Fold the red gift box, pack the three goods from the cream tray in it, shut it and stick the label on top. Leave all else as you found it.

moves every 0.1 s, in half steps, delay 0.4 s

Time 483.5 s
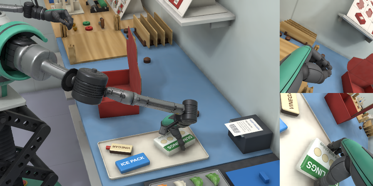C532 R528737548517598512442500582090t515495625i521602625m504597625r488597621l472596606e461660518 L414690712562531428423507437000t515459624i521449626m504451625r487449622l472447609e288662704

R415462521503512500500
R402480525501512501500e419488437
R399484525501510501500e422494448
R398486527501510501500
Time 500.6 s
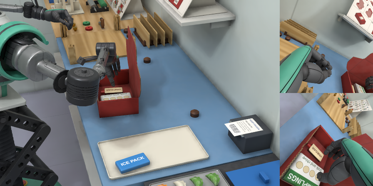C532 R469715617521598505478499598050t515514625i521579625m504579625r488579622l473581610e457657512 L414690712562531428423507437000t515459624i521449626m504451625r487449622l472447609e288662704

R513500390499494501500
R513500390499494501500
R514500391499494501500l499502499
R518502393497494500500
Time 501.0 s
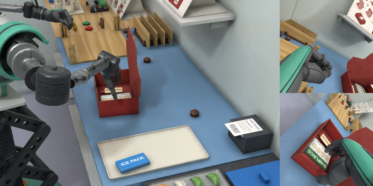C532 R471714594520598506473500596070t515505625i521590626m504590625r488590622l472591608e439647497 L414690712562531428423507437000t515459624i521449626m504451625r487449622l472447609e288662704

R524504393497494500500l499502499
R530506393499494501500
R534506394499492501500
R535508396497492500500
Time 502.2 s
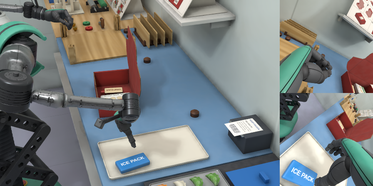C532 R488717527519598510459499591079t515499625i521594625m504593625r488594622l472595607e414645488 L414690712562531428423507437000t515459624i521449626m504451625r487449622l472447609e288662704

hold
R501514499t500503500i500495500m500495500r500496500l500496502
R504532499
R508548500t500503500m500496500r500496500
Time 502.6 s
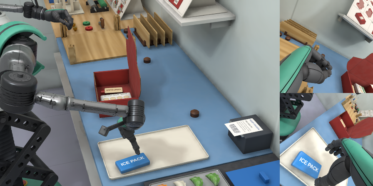C532 R490717521519598509458500591079t515499625i521594625m504593625r488594622l472595607e417646488 L414690712562531428423507437000t515459624i521449626m504451625r487449622l472447609e288662704

R510556502t500503500r500498500
R508560500500498500500t500501500i500498500m500499500
R506560500t500506500i500496500m500498500
R503550500t500499500i499500500m499500500
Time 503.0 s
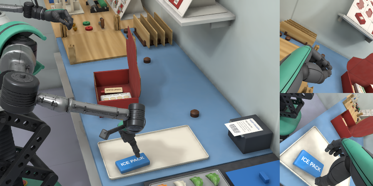C532 R491722520519598509458500591072t515502625i521589625m504589625r488591622l472592608e418647488 L414690712562531428423507437000t515459624i521449626m504451625r487449622l472447609e288662704

R500536500t500503500i500499500m500499500
R497520500t500499500i500502500m500501500
hold
R500504500i500502500
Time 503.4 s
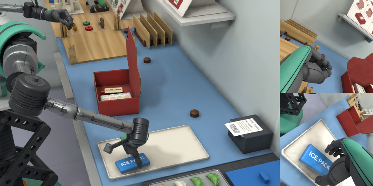C532 R493735520519598509457500590067t515506625i521586625m504588625r488590622l472591609e424650490 L414690712562531428423507437000t515459624i521449626m504451625r487449622l472447609e288662704

Rt502500500i500497500m500497500r500498500l500497501
Ri500495500m500495500r500495500l500495501
Rm500495500
R500504500i500495500m500495500r500495500l500497500
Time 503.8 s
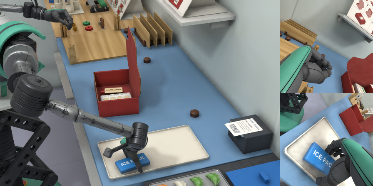C532 R492738520520598508457501590070t513503624i521588625m504588625r488590622l472591609e425651490 L414690712562531428423507437000t515459624i521449626m504451625r487449622l472447609e288662704

Ri500495500m500495500r500495500l500497499
Ri500495500m500495500r500495500l500496500
Ri500495500m500495500r500495500l500496500
Ri500495500m500495500r500495500l500495500
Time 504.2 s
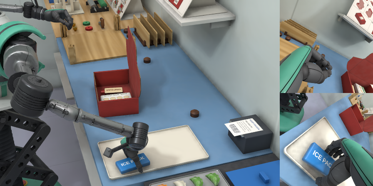C532 R493738520520598508457501590066t514503624i521584625m504584625r488585622l472586610e425651490 L414690712562531428423507437000t515459624i521449626m504451625r487449622l472447609e288662704

Rt501500500i500495500m500495500r500495500
Ri500495500m500495500r500495500l500496500
Ri500495500m500495500r500495500l500495500
Ri500495500m500495500r500495500l500495500
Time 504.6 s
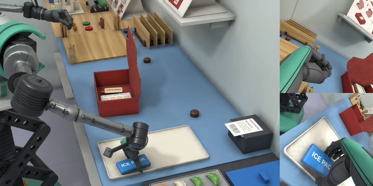C532 R493738521520598508457501590061t514502624i521578625m504578625r488579622l473582609e425651490 L414690712562531428423507437000t515459624i521449626m504451625r487449622l472447609e288662704

Ri500494500m500495500r500495500l500496500
Ri500499500m500495500r500495500l500495500
Rt501506501i500498500m500500499r500494500l500493500
Rt502512501i500497499m500500499
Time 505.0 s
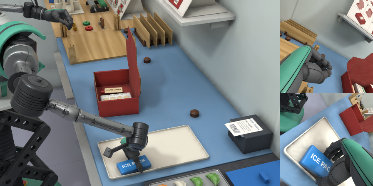C532 R493738520520598508457501590055t514502624i521572626m504572625r488573622l473576609e425651490 L414690712562531428423507437000t515459624i521449626m504451625r487449622l472447609e288662704

Rt502517500i500494498m500498499r500498499
Rt502517500i500493498r500497499
hold
Rr500498499
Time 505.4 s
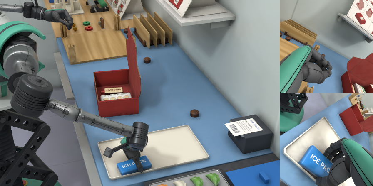C532 R493738521520598508457501590053t514502624i521570626m504570625r488567622l473569609e425651490 L414690712562531428423507437000t515459624i521449626m504451625r487449622l472447609e288662704

Rt501516500
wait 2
R499480501501500501500
R497454503501502501500
R493428513501506501500
R485416531501508501500
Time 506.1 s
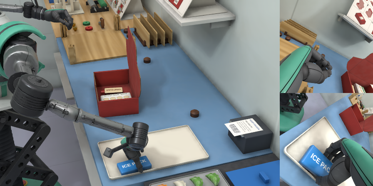C532 R493738520520598508457501590051t514504624i521570625m504570625r488567621l473567609e425651490 L414690712562531428423507437000t515459624i521449626m504451625r487449622l472447609e288662704

R474434559500508500500
R465460582500508500500
R461476591501506501500
R461482591503506500500t499514500m500496499r500499500e480494497
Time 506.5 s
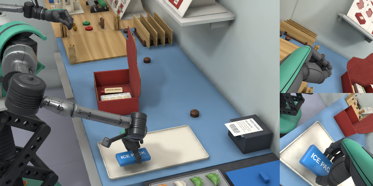C532 R492727522519598508460500592051t514505624i521570625m504570626r488567621l473567609e421648489 L414690712562531428423507437000t515459624i521449626m504451625r487449622l472447609e288662704

R460484594501508499500e487496498
R460486594500508500500
R465488596501506501500
R473490599503506500500
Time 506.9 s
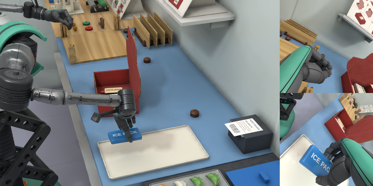C532 R484719540520598507465501594051t514505624i521570625m504570626r488567621l473567609e414644488 L414690712562531428423507437000t515459624i521449626m504451625r487449622l472447609e288662704

R482494602501506499500
R490498602500506500500
R494500603503506500500
R497502603503508500500
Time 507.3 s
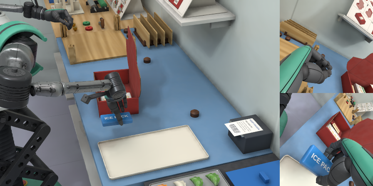C532 R476716561520598506470501595051t514505624i521570625m504570626r487567621l473567609e414642488 L414690712562531428423507437000t515459624i521449626m504451625r487449622l472447609e288662704

R497502603501508499500
R497500603500506500500
R497500603501506499500
R499508599501508499500
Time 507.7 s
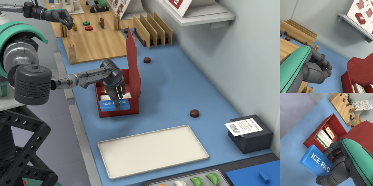C532 R474716583520598505475500597051t513505624i521570625m504570626r487567621l473567609e427642491 L414690712562531428423507437000t515459624i521449626m504451625r487449622l472447609e288662704

R502530582
R503554561500504500500
R504564533500504500500
R503558509
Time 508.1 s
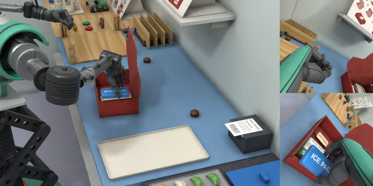C532 R474716605521598504480500598051t513505624i521570625m504570626r487567621l473567609e445649501 L414690712562531428423507437000t515459624i521449626m504451625r487449622l472447609e288662704

R503534497501500499500
hold
hold
hold
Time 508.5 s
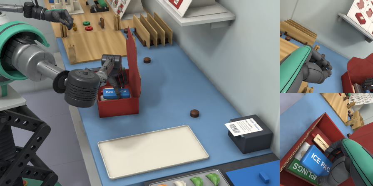C532 R474728617520598503483500599051t513505624i521570625m504570626r487567621l473567609e456658511 L414690712562531428423506437000t515459624i521449626m504451625r487449622l472447609e288662704

hold
R500504500
R500508500
R500508500
R499510499
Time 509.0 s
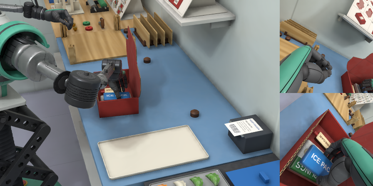C532 R474730616521598504483500598051t513505624i521570625m504570626r487567621l473567609e456659512 L414690712562531428423507437000t515459624i521449626m504451625r487449622l472447609e288662704

R500498500
hold
hold
hold
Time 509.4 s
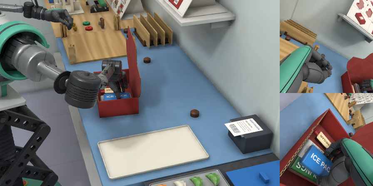C532 R474731616521598504483500598051t513505624i521570625m504570626r487567621l473567609e457659512 L414690712562531428423507437000t515459624i521449626m504451625r487449622l472447609e288662704

hold
hold
R500500497t500507500i500496499m500498499r501500500
Rt501500500i500500501m500499500r500499500
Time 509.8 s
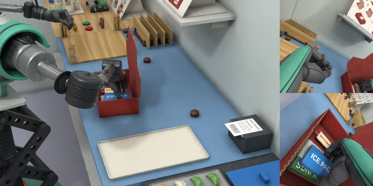C532 R475731617521598504483500598051t513505624i521570625m504570626r487567621l473567609e457660512 L414690712562531428423507437000t515459624i521449626m504451625r487449622l472447609e288662704

Rt500499500i500501500m500501500r500501500l500501500
Rt500499500i500502500m500502500r500502500l500502500
Rt500498500i500502499m500503500r500503500l500503500
Rt500498500i500503500m500503500r500504500l500504500
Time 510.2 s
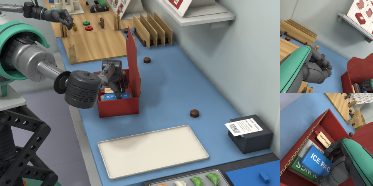C532 R475731616521598504483500598051t513504624i521571625m504570626r488568621l473567609e456659512 L414690712562531428423507437000t515459624i521449626m504451625r487449622l472447609e288662704

Rt501496500i500509500m500509500r500510500l500510500
Rt501499500i500512500m500512500r500512500l500513500
Rt501502500r500513500l500516500
Rt501504500
R497482500t501505500
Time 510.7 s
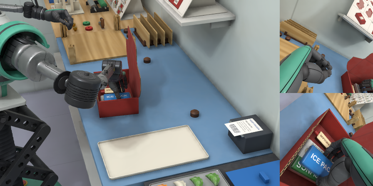C532 R475731616521598504483500598058t513501624i521574625m504574626r488571621l473570609e456659512 L414690712562531428423507437000t515459624i521449626m504451625r487449622l472447609e288662704

R494454500t501505500
R494432500
R494424497t500504500
R486426511500504503500t500497500i500506500m500506499r500505500l500504499
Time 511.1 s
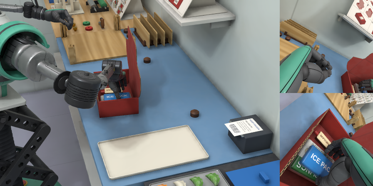C532 R474731616521598504483500598068t514502624i521585625m504585626r488585621l473588609e456659512 L414690712562531428423507437000t515459624i521449626m504451625r487449622l472447609e288662704

R473426532500510508500
R465432556498516516500l500504499
R466442577498522518500i500501500r500502500
R470450590498524518500
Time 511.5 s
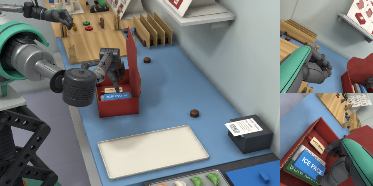C532 R473716616521598504483500599063t515507624i521585625m504585626r488586621l473588609e455656510 L414690712562531428423507437000t515459624i521449626m504451625r487449622l472447609e288662704

R469452591500522517500e551516598
R469452591500518514500
R469452589501512510500
R472458580501508507500
